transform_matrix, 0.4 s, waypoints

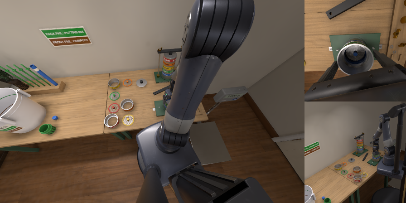R 287 -141 928, 0 0 -100, -1 -100 0, 110. Base. Head -23 61. Camera 2 127 1555, 45 -19 -87, -38 -92 0
matrix: 1.000 -0.013 0.002 0.287 -0.013 -1.000 -0.001 -0.141 0.002 0.001 -1.000 0.928; gripper: 0.110
base: 0.000 0.000 0.000
head: -0.394 1.059

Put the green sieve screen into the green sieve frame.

matrix: 1.000 0.000 0.000 0.301 0.000 -1.000 0.001 -0.118 0.000 -0.001 -1.000 0.982
